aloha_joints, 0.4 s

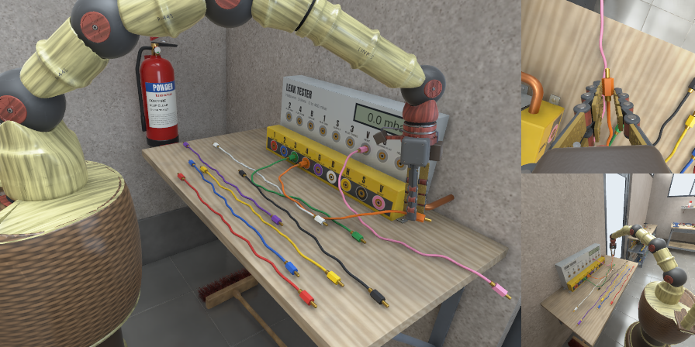R joints 46 49 15 52 -6 56 38, 579 -605 113, 2 -14 -99, -99 -16 0, 16. Torso joints 252. Base. Camera -184 -795 527, 69 58 -43, 66 -75 4
[0.806, 0.859, 0.259, 0.915, -0.101, 0.984, 0.658, 0.12, 0.252, 0.000, 0.000, 0.000]

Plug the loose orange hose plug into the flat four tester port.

[0.719, 0.696, 0.280, 1.038, -0.076, 1.003, 0.539, 0.00, 0.252, 0.000, 0.000, 0.000]
